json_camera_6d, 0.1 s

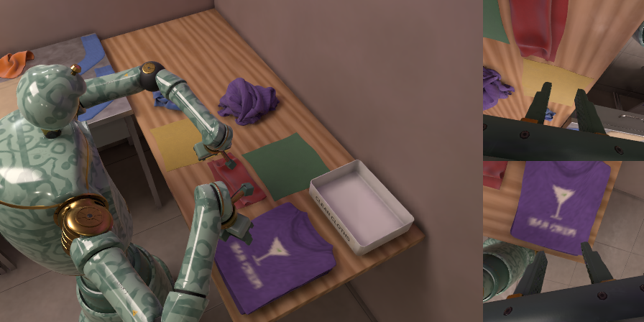R -7 194 1010, 27 52 81, 83 31 -47, 50. L -109 -22 1313, -19 25 95, -88 38 -28, 35. Base. Camera 1984, -3 -64 -77
{"right": {"position": [-0.007, 0.194, 1.010], "rotation": [0.496, -0.798, 0.343, 0.825, 0.311, -0.472], "gripper": 0.050}, "left": {"position": [-0.109, -0.022, 1.313], "rotation": [0.432, 0.890, -0.145, -0.881, 0.382, -0.277], "gripper": 0.035}, "base": [0.000, 0.000, 0.000]}

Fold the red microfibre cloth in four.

{"right": {"position": [-0.007, 0.194, 1.010], "rotation": [0.496, -0.797, 0.343, 0.825, 0.310, -0.472], "gripper": 0.050}, "left": {"position": [-0.109, -0.022, 1.313], "rotation": [0.432, 0.890, -0.145, -0.881, 0.382, -0.277], "gripper": 0.035}, "base": [0.004, -0.003, 0.000]}
